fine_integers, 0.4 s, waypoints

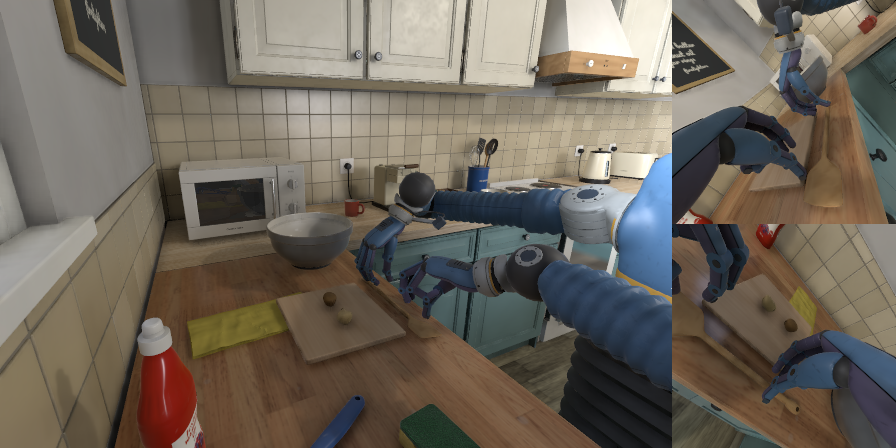R 584 -379 48, -3 -4 -100, 100 0 -3, 26, tips 15 21 144, 23 62 142, 6 62 142, -10 63 137. L 593 -213 65, 24 -44 -86, -42 76 -50, 29, tips 15 -20 144, 24 -64 142, 6 -64 142, -8 -32 71. Camera 961 269 416, -35 -89 -29, -93 37 -1
58425,-37925,4775,22175,22185,-766,2622,1492,2092,14448,2269,6208,14182,588,6221,14200,-1037,6306,13745,59260,-21259,6519,-7322,28233,-7611,2916,1518,-1977,14443,2359,-6371,14213,610,-6414,14184,-815,-3186,7062

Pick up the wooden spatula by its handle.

58901,-38119,2759,21770,22554,-910,2653,1498,2061,14445,2278,6235,14202,636,6208,14206,-1039,6300,13748,58878,-21483,2302,-7518,28196,-7500,2929,1499,-1787,14441,2339,-6432,14207,609,-6432,14191,-813,-3185,7072
